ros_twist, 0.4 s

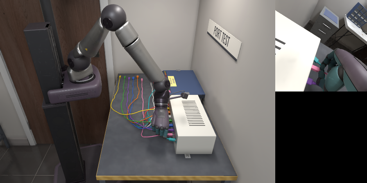R 388 -391 51, 4 -2 -100, -38 -92 0, 0, tips 17 38 106, 19 52 108, 7 45 63, -10 43 56, -22 42 51. Base. Camera 104 -1018 710, 21 82 -52, 97 -26 -1

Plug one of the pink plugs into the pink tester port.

twist: {linear: {x: 0.037, y: -0.010, z: 0.001}, angular: {x: 0.00, y: 0.00, z: 0.00}}
gripper: {position: 0.000}
thumb: {thumb_x: 0.002, thumb_y: 0.010, thumb_z: -0.010}
index: {index_x: 0.002, index_y: -0.008, index_z: -0.010}
middle: {middle_x: 0.000, middle_y: 0.000, middle_z: 0.000}
ring: {ring_x: 0.000, ring_y: 0.000, ring_z: 0.000}
little: {little_x: 0.000, little_y: 0.000, little_z: 0.000}
cmd_vel: {linear: {x: -0.001, y: 0.000}, angular: {z: -0.002}}
